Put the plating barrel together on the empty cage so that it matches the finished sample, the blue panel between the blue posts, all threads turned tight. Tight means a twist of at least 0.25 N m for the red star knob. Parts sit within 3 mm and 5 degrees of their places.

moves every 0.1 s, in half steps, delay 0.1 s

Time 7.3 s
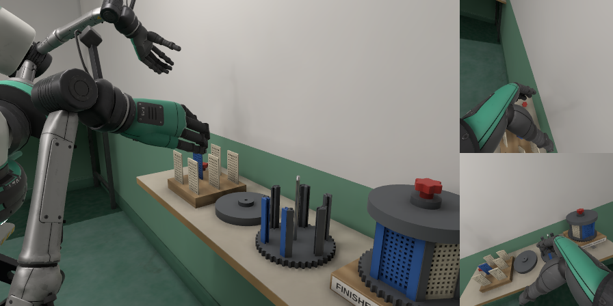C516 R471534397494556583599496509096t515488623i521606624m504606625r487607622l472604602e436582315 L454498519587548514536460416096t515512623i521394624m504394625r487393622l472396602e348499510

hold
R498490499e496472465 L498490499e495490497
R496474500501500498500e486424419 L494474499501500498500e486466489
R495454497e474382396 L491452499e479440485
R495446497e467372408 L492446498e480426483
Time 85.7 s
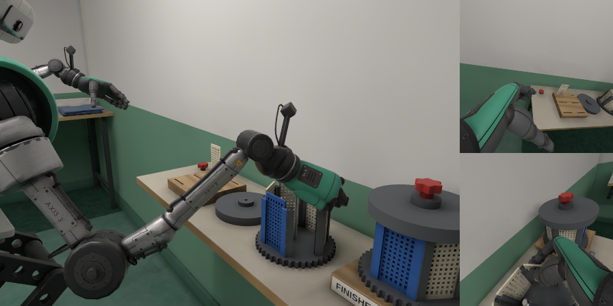C516 R550570411535569563582509444004t514535625i524553626m506556624r490543556l478542551e444582372 L396536538554564446429500430096t515512623i521394624m504394625r487393622l472396602e277531516

R493436510500496500500t501493500i500512501m500509501r500498504l501498502
R487422523500492500500i499511499m500509501r500499503l500499503
R473430550499484498500i500509499m500506500r500498507l501498505
R458454577501476498500i501508499m500502500r500500504l500499504e514490510
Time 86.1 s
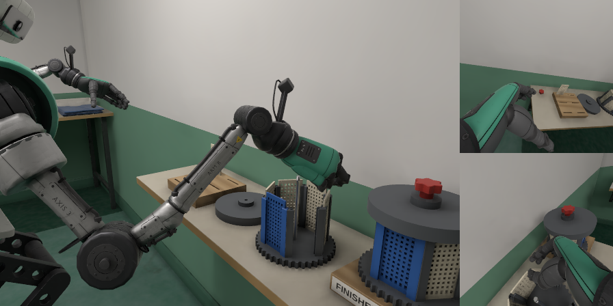C516 R547557415532569564585508448021t515528625i523563627m506565625r490542560l478541554e450578374 L396536538554564446429500430096t515512623i521394624m504394625r487393622l472396602e277531516

R448480599501468498500i501502499r500500504
R444496604501466498500i500500499r500500502l500500502
R441508608501464498500r500500502
R441508608501464496500l500500502
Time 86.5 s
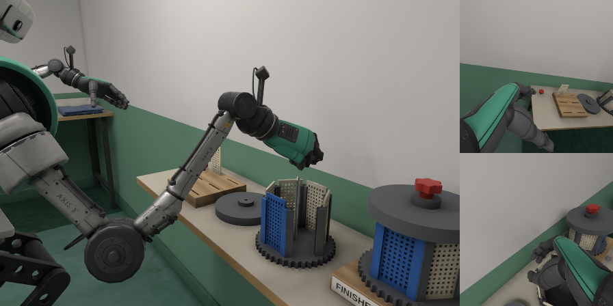C516 R534555436518569570595507469023t515528625i524565626m506566625r490541564l478540558e449579377 L396536538554564446429500430096t515512623i521394624m504394625r487393622l472396602e277530516

R443508608501464496500r500499501
R443508608501466498500r500499501
R442508610501466498500r500499501l501499501
R442508610501464498500
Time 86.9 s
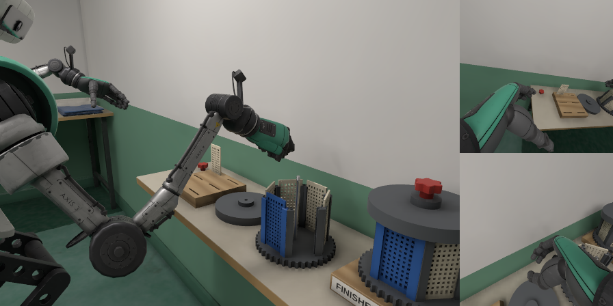C516 R522557458502569573600505492023t515528625i524565626m506566625r490540565l478539559e448580384 L396536538554564446429500430096t515512623i521394624m504394625r487393622l472396602e277530516

R442506610502464499500
R443506608502464499500
R443508608501466496500
R443508608501466496500
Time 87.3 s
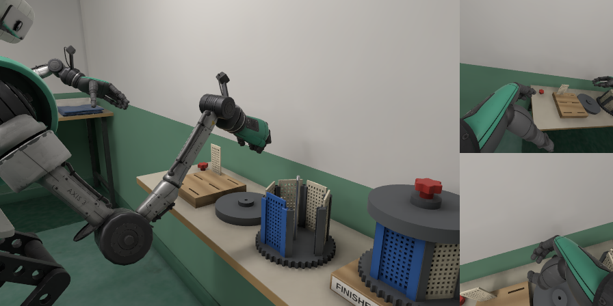C516 R507558482484568571598503520023t515528625i524565626m506566625r490540566l479539560e448580392 L396536538554564446429500430096t515512623i521394624m504394625r487393622l472396602e277530516

R442508610501466498500
R442506610501466498500
R442506610501466496500
R443508608501466496500e506478550
